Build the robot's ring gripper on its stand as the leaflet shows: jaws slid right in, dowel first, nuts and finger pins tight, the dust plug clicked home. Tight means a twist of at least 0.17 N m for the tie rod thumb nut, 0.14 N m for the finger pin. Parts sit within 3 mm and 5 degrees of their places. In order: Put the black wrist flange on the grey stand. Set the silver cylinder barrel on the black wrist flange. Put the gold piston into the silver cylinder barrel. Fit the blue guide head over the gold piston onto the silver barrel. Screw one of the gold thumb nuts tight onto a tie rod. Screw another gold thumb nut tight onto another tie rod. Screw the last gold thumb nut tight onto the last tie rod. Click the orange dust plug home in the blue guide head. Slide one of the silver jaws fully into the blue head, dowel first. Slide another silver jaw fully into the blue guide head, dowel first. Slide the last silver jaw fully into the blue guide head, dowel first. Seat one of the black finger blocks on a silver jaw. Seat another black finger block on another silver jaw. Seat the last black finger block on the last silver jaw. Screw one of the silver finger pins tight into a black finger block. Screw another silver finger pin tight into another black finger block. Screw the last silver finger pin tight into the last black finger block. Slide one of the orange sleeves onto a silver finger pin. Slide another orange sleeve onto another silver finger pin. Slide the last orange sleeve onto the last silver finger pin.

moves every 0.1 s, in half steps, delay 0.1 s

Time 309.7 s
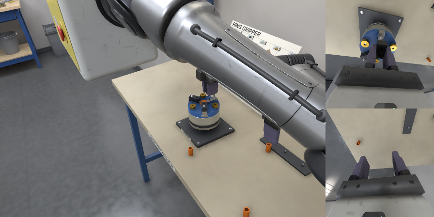C535 R567622377501600501586499551059e554559298 L533637458500600499545499410019e483591523

L500512500
L498512499
L498510499
L500512500
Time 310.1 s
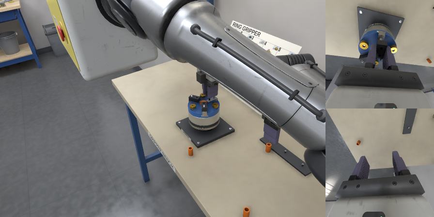C535 R567622377501600501586499551059e554559298 L533639457500600499545499411019e482592522

L500512500
L500512500
L500510500
L500510500
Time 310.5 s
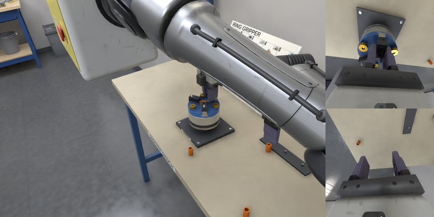C535 R567622377501600501586499551059e554559298 L533642457500600499545499411019e482592521

L500510500
L500512500
hold
hold
